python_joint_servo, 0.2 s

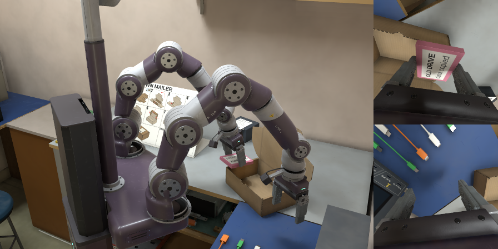R joints 19 16 20 105 0 38 -21, 406 -308 141, 1 0 -100, -3 100 0, 92. L joints -27 11 32 100 -23 25 51, 440 38 131, 28 4 -96, -8 100 2, 77. Torso joints 670. Camera -271 -989 874, 40 81 -44, 90 -44 -1
right.servo_j([0.335, 0.281, 0.345, 1.838, 0.006, 0.666, -0.366])
right.gripper.move(0.092)
left.servo_j([-0.465, 0.190, 0.563, 1.746, -0.393, 0.432, 0.883])
left.gripper.move(0.077)
torso.move(0.670)

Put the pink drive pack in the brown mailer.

right.servo_j([0.335, 0.281, 0.345, 1.837, 0.008, 0.667, -0.368])
left.servo_j([-0.574, 0.318, 0.553, 1.566, -0.481, 0.459, 1.016])
left.gripper.move(0.067)
